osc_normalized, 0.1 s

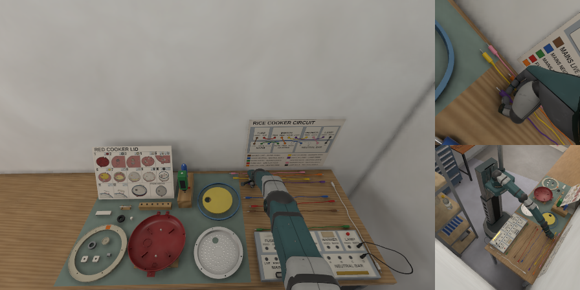R 792 59 -1, 1 -7 -100, 99 16 0, 1, tips 17 34 107, 19 55 109, 7 44 69. Base. Camera 24 182 977, 74 8 -66, 10 -99 0

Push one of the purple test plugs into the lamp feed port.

[0.000, 0.002, 0.000, 0.030, 0.003, -0.040, 1.00, 0.000, 0.000, 0.000, 0.000, 0.000, 0.000, 0.000, 0.000, 0.000, 0.000, 0.000, 0.000]
